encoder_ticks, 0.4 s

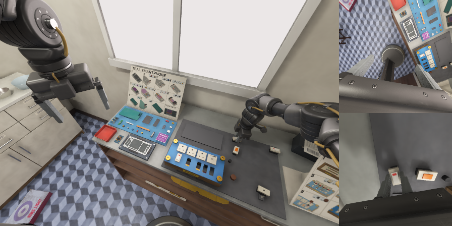R joints 77 30 -111 54 -61 6 36, 604 -377 841, 0 0 -100, -99 14 0, 24. L joints 145 39 -115 131 -71 39 -152, 380 259 1267, 0 0 -100, 48 -88 0, 110. Torso joints 840. Base. Camera 130 5 1536, 69 4 -72, 6 -100 0
2923,2387,780,2659,1356,2122,2456,24,3701,2494,739,3542,1237,2494,316,110,840,0,0,2048

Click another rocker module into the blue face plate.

2994,2432,792,2809,1302,2091,2491,16,3704,2495,739,3542,1236,2497,315,110,838,0,0,2048
